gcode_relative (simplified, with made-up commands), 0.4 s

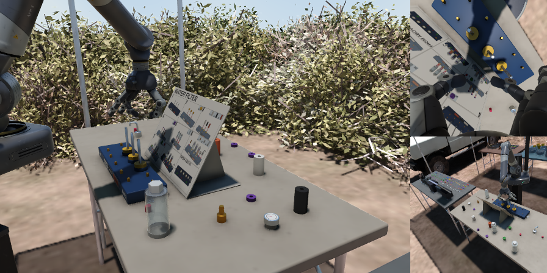R 506 -147 214, -2 0 -100, -12 99 0, 49, tips 0 -37 158, 30 124 157, 0 35 161, -30 120 161. Base. Camera -454 -887 518, 85 43 -31, 44 -90 -2

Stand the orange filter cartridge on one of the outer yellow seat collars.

G91 G1 X36.0 Y-27.4 Z40.6 A0.0 B0.8 C-22.7 S48.7
M100 (ring) 0.0 -1.8 1.7
